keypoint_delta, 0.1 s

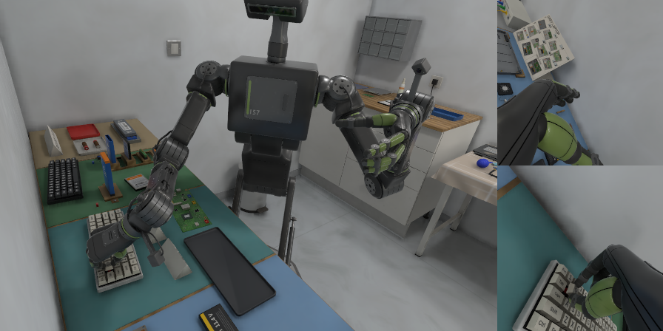R -302 584 544, -22 91 36, -87 -2 -48, 2, tips 15 34 124, 16 59 126, 6 44 68, -10 41 60, -22 40 55. L 215 200 523, -97 17 -16, -19 -14 97, 96, tips 15 12 123, 21 -106 124, 4 -106 125, -13 -107 122, -28 -104 102. Base. Camera 633, 4 46 89, 100 -8 0

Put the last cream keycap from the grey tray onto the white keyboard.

R500503500496500498504500502t501505499i501495498m500500500r500500499l501500500 L500500500 B500500500
